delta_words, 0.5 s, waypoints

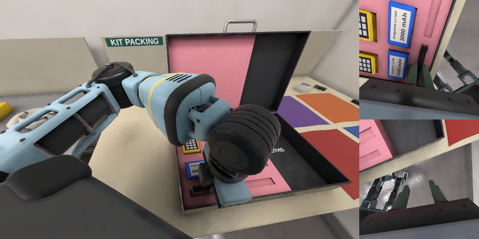R 381 266 13, 0 100 0, 100 0 0, 50. L 85 338 99, 0 100 1, 13 1 -99, 11. Base. Head 25 44. Camera 426, 0 70 71, 100 0 0

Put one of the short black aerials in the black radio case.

L left 1 down 7 near 2 tipaway 0 close 11 B500500500
